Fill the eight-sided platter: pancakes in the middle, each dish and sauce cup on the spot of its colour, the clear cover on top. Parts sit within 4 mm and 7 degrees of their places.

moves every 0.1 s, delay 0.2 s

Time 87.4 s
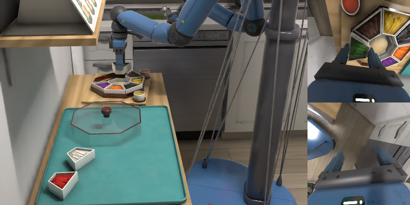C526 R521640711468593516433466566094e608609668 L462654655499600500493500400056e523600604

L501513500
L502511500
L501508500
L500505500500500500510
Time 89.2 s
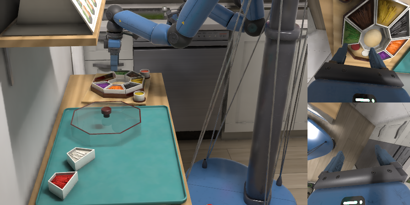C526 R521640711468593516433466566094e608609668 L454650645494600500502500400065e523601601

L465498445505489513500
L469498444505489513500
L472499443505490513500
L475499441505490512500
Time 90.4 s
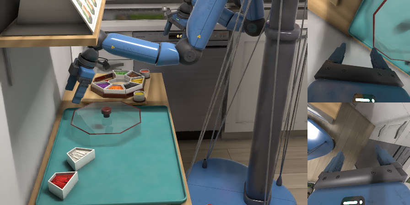C526 R521640711468593516433466566094e608609668 L424649570457590498543519412075e528608574

L510501434494488494500
L513500435493487494500
L517500436493486494500
L519500437493486496500
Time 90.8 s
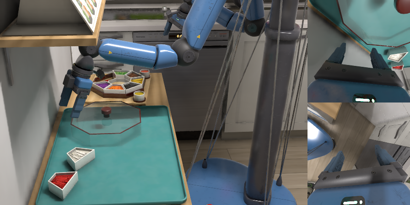C526 R521640711468593516433466566094e608609668 L427650537466592483561508422075e525606567

L522503438494486499500
L522509443495487502500
L521515451496488503500
L514516468497492503500
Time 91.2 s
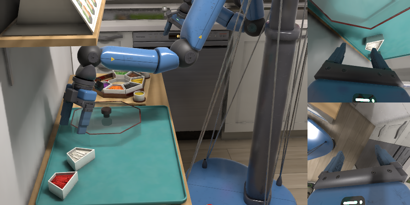C526 R521640711468593516433466566094e608609668 L436651509475591468577499436075e524604560

L507514485498496502500
L503508496
hold
L500500500
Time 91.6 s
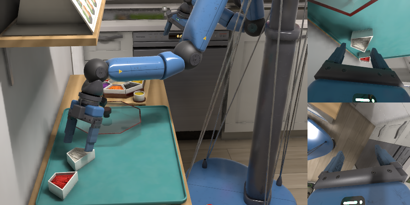C526 R521640711468593516433466566094e608609668 L441657497475589463583500444075e526605557

hold
L500501500
L499506499
L499512499
L499513498
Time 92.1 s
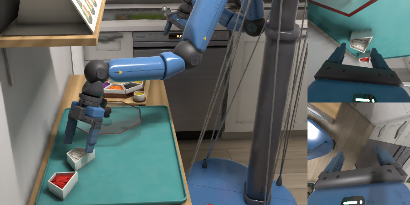C526 R521640711468593516433466566094e608609668 L441658497475589463583500444075e526605557

L499510498500500501473
L499505499
hold
L500500500
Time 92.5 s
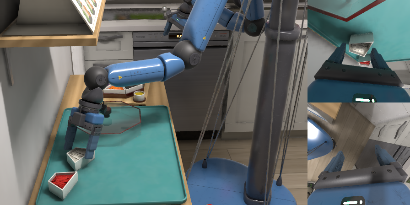C526 R521640711468593516433466566094e608609668 L441662496475589463583500444075e526605556

hold
hold
L500498500
L500486502500501500500
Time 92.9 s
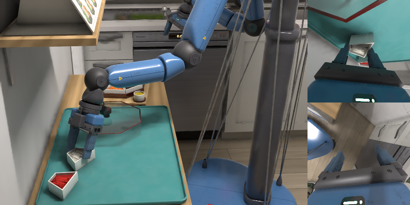C526 R521640711468593516433466566094e608609668 L441663496474589463583500444056e526605556

L498473506500503500490
L496464520500511500500
L494462536500520500500
L492471548500527500500
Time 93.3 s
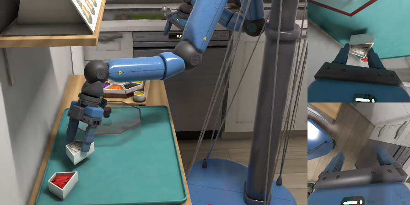C526 R521640711468593516433466566094e608609668 L440655498473589464580501441056e526605557

L491483555500530500500
L491493558500532500500
L491498559500532500500
L492500560500532500500
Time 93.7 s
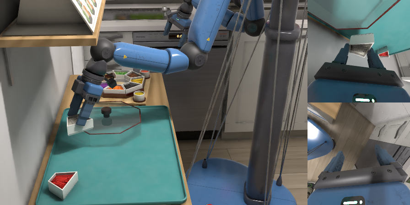C526 R521640711468593516433466566094e608609668 L437645520461589477550500414056e531608563

L494500561500532500500
L496500561500531500500
L496500561501531500500
L498500562501531500500
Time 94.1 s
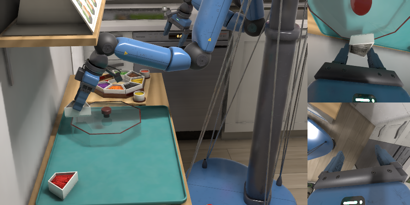C526 R521640711468593516433466566094e608609668 L434645543455589495510500401056e535609568

L499500561500531500500
L500500561500531500500
L502500561501531500500
L503500560501531500500
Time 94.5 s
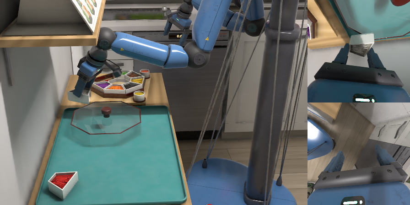C526 R521640711468593516433466566094e608609668 L433645573459589518459499409056e535610571

L505500560500531500500
L506499559500531500500
L507499558500531500500
L508500558500531500500
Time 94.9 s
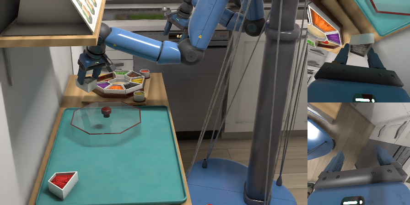C526 R521640711468593516433466566094e608609668 L435645599472589535422499438056e530608575

L509502557500532500500
L508504553501530500500
L508507547501527500500
L506508533500519500500
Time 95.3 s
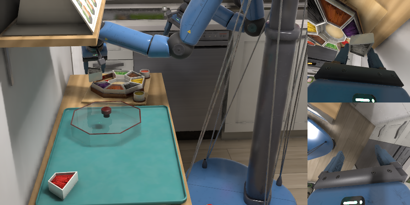C526 R521640711468593516433466566094e608609668 L438645622489590543403499476056e522605582

L504508518500511500500
L502507507
L501506501500501500500
L500503499
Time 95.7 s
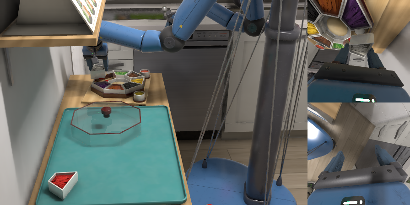C526 R521641711468593516433466566094e608609668 L440649637503589545400500507056e515601588

hold
hold
hold
L502507500
L503514499
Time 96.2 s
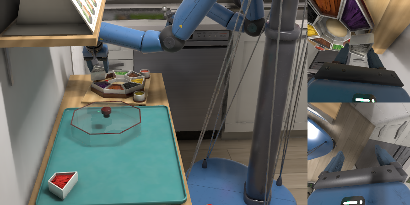C526 R521640711468593516433466566094e608609668 L440651637503589545400500507056e515601588

L503517499
L501515499
L500514499
L500511499
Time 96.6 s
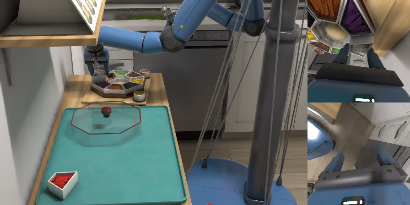C526 R521640711468593516433466566094e608609668 L441656637503589545400500507056e516601588

L500507499
L500505499500500500510
L500502500500500500509
hold
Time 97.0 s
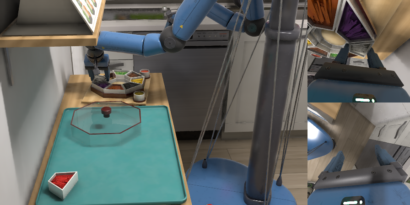C526 R521640711468593516433466566094e608609668 L441661637503589545400500507056e516601588

hold
hold
hold
hold
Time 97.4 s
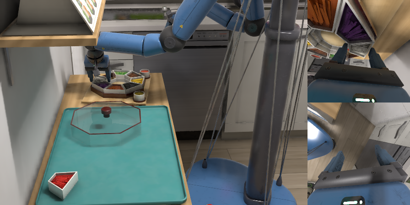C526 R521640711468593516433466566094e608609668 L441662637503589545400500507065e515601588

hold
L500486500
L499473496500498500500
L495476476496489497500
L492485455491478494510
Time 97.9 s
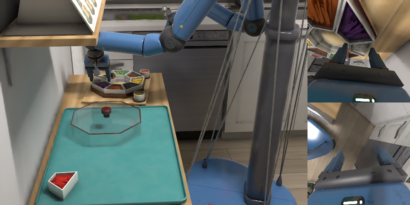C526 R521640711468593516433466566094e608609668 L441661637503589545400500507065e516601588

L489492445489473496500
L488497442489471499500
L488500442489470503500
L488501442490470506500
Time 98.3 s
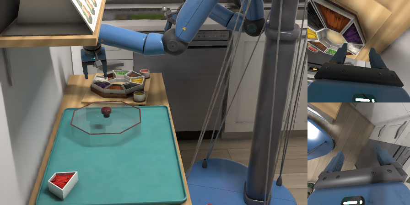C526 R521640711468593516433466566094e608609668 L438651620496594535402504479073e518603583

L489500441492471508500
L490500440494471509500
L491500440496471510500
L492500440498471510500
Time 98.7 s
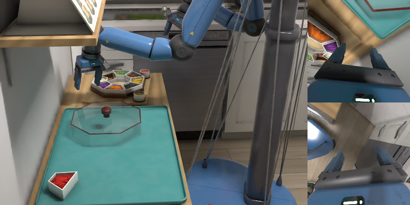C526 R521640711468593516433466566094e608609668 L433651598480596518418494442075e525606578

L493499439501472509500
L495499439503473508500
L497499439504473505500
L498500440505472503500
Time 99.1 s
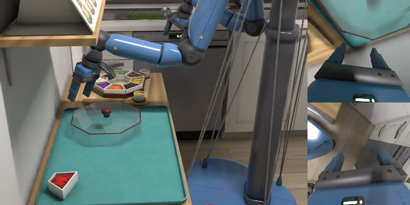C526 R521640711468593516433466566094e608609668 L429651568461592500457482411075e531608573

L499500439505472501500
L502500440506473499500
L503500440506472498500
L504501441505472496500
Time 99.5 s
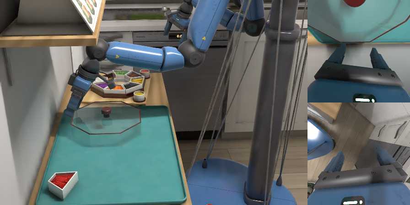C526 R521640711468593516433466566094e608609668 L428651541459590489499488401075e529608567

L505500441503471495500
L506499441502470496500
L507500441500470497500
L507500441498470499500
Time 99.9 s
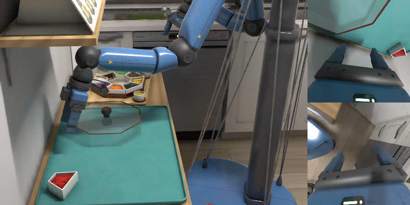C526 R521640711468593516433466566094e608609668 L430651514470593481541495409075e521603558

L507500441496470502500
L506502442495470504500
L505506446495472507500
L504510452494476508500
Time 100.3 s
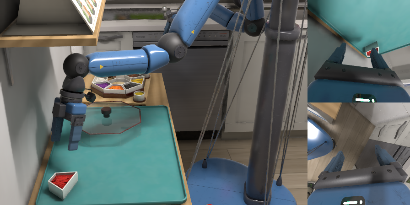C526 R521640711468593516433466566094e608609668 L433652488483593468577493437075e512595547

L503512467495484507500
L501511482497491505500
L500507494
hold
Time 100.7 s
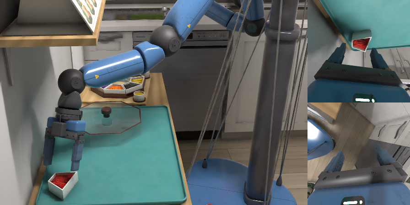C526 R521640711468593516433466566094e608609668 L435656467487589456595498468075e507587538

L500500501500500500500
hold
hold
L500506498
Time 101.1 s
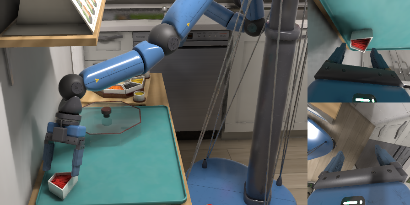C526 R521640711468593516433466566094e608609668 L435658466487588455596500471075e506586537

L500512497
L499513497
L499510498500500500473
L499505499
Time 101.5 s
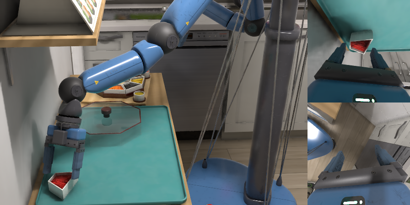C526 R521640711468593516433466566094e608609668 L435660465487588455596500471075e505584536

hold
L500499500
hold
hold
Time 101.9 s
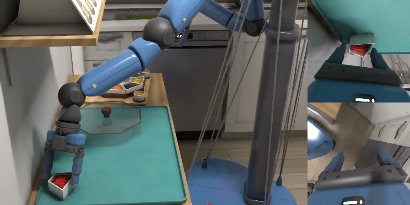C526 R521640711468593516433466566094e608609668 L435663465487588455596500472075e502580534

hold
hold
L500498500
L500487502500501500500
